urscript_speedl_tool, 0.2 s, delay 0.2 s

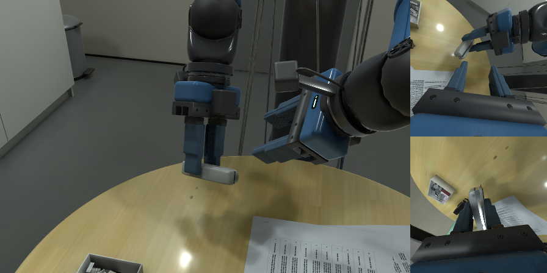R -5 395 528, -8 86 -50, 75 38 54, 27. L 88 315 487, -50 65 57, 33 -46 82, 46. Camera 499, 0 54 84, 100 0 0

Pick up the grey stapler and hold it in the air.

speedl(in_tool([0.015, -0.017, -0.083, 0.53, -0.40, 0.22]), a=5) # right
rq_move(196) # right
speedl(in_tool([0.051, 0.009, 0.021, -0.04, 0.05, -0.31]), a=5) # left
rq_move(130) # left
